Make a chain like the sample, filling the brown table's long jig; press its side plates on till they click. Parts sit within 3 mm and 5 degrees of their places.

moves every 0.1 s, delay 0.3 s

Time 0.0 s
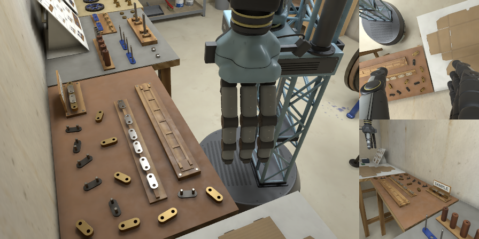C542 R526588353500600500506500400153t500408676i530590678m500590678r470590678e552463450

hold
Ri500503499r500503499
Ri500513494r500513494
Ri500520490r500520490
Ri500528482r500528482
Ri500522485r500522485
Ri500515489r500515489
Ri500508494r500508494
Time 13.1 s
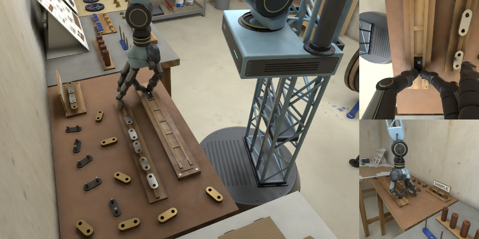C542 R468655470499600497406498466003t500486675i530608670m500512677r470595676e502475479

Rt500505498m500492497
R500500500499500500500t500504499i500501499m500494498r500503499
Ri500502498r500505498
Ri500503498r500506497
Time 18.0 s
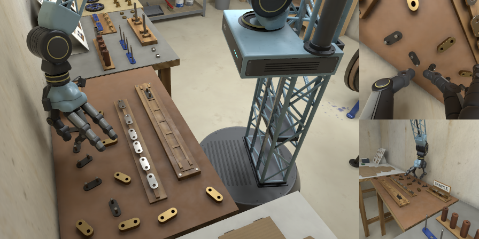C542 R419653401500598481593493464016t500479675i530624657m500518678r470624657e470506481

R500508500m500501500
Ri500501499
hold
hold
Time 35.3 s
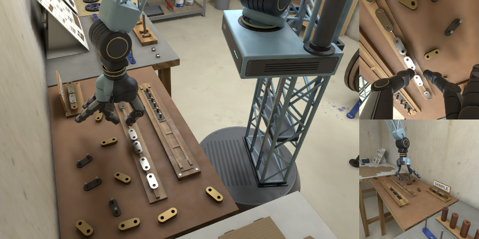C542 R451647411495600506403494523020t500477675i530625657m500520678r470623658e515484436

R468504469498521502500
R476506478498514501500
R485508485499508501500
R493506493499504501500
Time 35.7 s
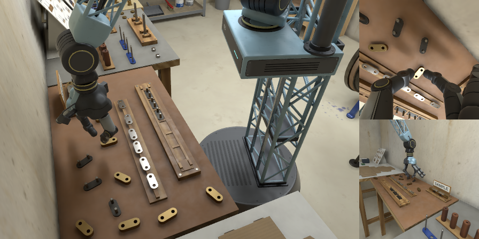C542 R438648398496600505417494556020t500477675i530625657m500520678r470623658e512491428

R498502498
hold
hold
R498504499t500501500m500498500
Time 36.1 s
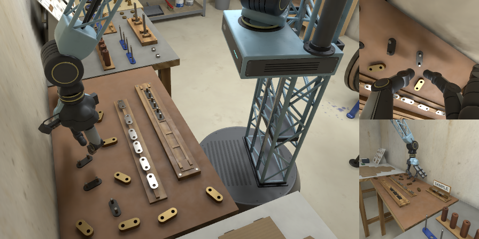C542 R432650392495600504424494565020t500477675i530625657m500520678r470623658e509498422

R496507498m500498499
R495511498t500504499i500498502m500493498r500499500
R496513498500501500500t500502500i500500499m500499500r500501498
R498514499i500499500m500496499r500501499
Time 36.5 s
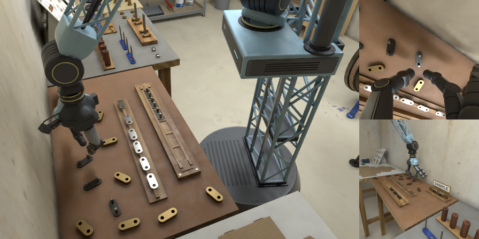C542 R431651392495600504424494565019t500477675i530625657m500520678r470623658e509498422

R499514500t500499501i500501499m500503501r500505496
R500511500t500500501m500502501r500503497
R500507500i500503497r500505496
Ri500505496r500502498
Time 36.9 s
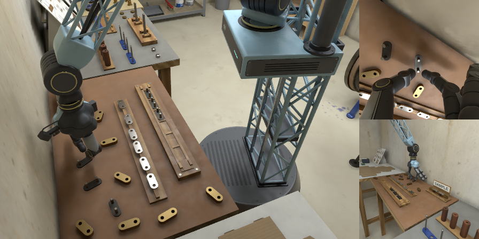C542 R430657392495600504425494565014t500479675i530620661m500516677r470620661e506502420

R500501501
hold
hold
R501500500
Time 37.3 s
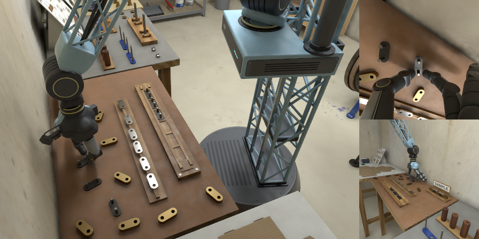C542 R430659392495600504425494565016t500479676i530621660m500518678r470624657e505504419

R502500501
hold
hold
hold
Rt500504500i500501499m500496500
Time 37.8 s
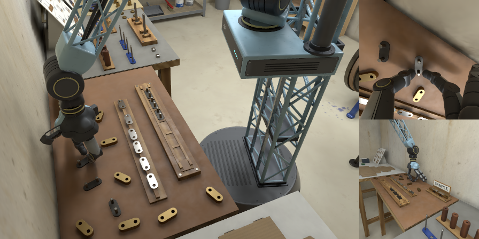C542 R430659392495600504425494565016t500479676i530624658m500518678r470624657e505504419

Rt500506500m500495500
Rm500495500
Rt500506500m500494500
Rt500506500m500495500
Rt500502499m500497499
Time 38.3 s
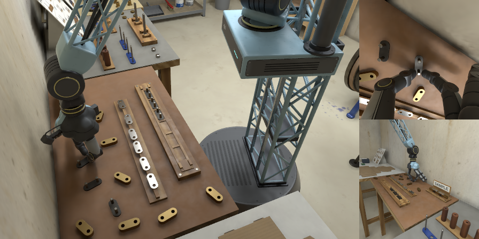C542 R430659392495600504425494565009t500483676i530623659m500515678r470624657e505504419

Rt500505497i500500499m500492496r500497503
R500500500t500508496i500496503m500486493r500493506
R500496500500499500500t500509496i500492506m500485493
R501488500500498500500t500510496i500493506r500492506
R507479504500495500500i500495503r500492506
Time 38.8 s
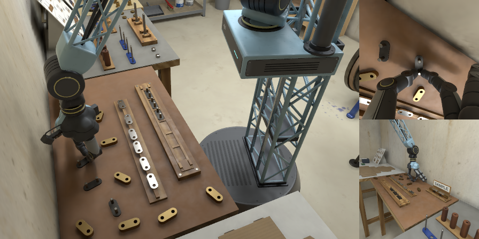C542 R430659392495600504425494565004t500485676i530622659m500513679r470624657e505504419

R517473511500490500500i500498501r500492506
R529474517500484500500i500498502r500492505
R538480523500479500500i500493504r500492505
R543488526501476500500i500494504r500492505
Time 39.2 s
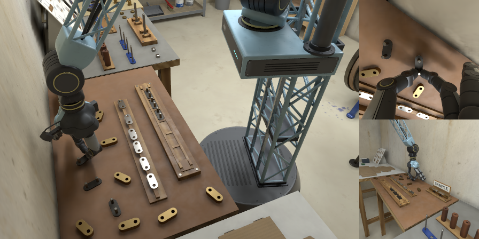C542 R432654393495600504421494561003t500486676i530610669m500512678r470614666e508497423

R545493528501474500500i500499501r500492505
R546496527500472499500
R546497527500471499500
R545499528500472499500
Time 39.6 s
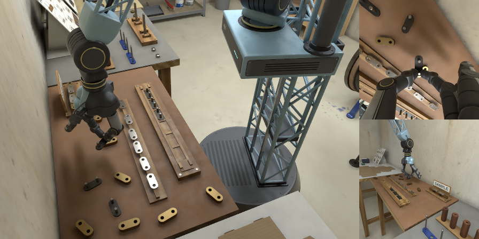C542 R446647402493600502408493538003t500486676i530603674m500512678r470606671e514486432

R546500528501473499500
R544500527501476499500
R541500525500480499500
R535503521500485499500
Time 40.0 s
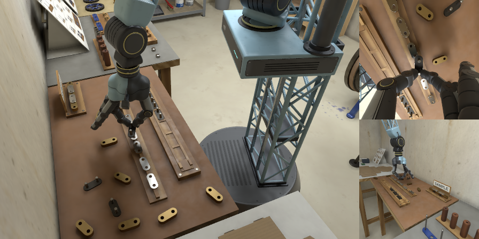C542 R468646415493600499401493492003t500486676i530606672m500512678r470600675e521474447

R525505516500490499500
R515505509500495499500
R506503504
hold
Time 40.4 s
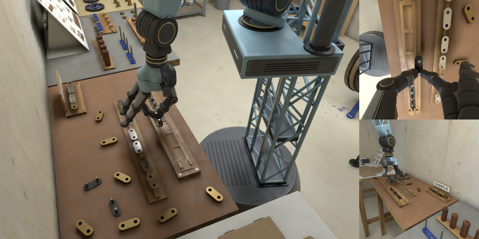C542 R483646424493600498406493467003t500486676i530606671m500512678r470600675e523471453

hold
hold
R499505501499503497500
R498510502498505494500
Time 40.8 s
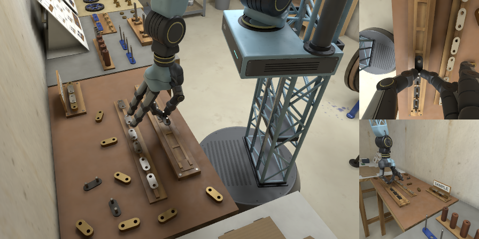C542 R486648426494600497408493462003t500486676i530606671m500512678r470600675e523470453

R497512502499504494500
R499511500501501497500
R501509499
R500507499
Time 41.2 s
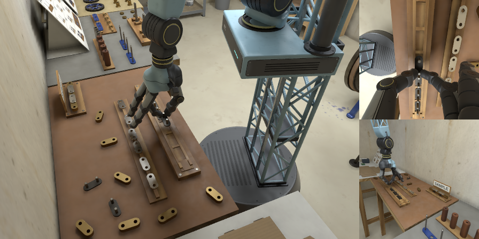C542 R486651427499600496406498467003t500486676i530606671m500512678r470600675e516473456

R499505501
R500504500501500500500
R500502499
R499501498
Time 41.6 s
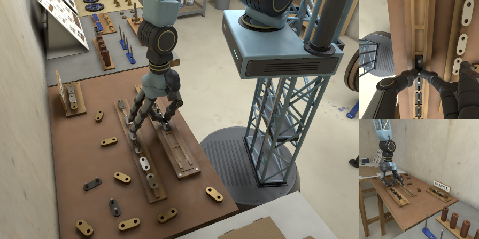C542 R486654427501600497406500467003t500486676i530606671m500512678r470600675e513476453

R499500497499500500500
R500500497497500501500
R501502501495500502500
R502502503493500502500
